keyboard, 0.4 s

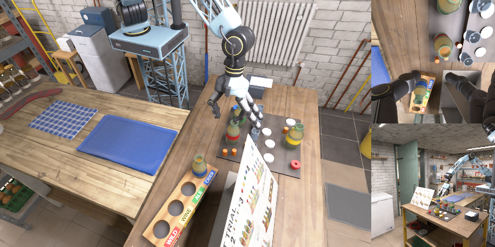R 115 575 551, -8 98 -16, 92 1 -40, 50, tips 0 -38 176, 30 121 160, 0 36 178, -30 121 160. Base. Camera 776, -6 74 67, 100 8 0

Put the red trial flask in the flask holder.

> d45 w30 q4 B 0 0 -3.9
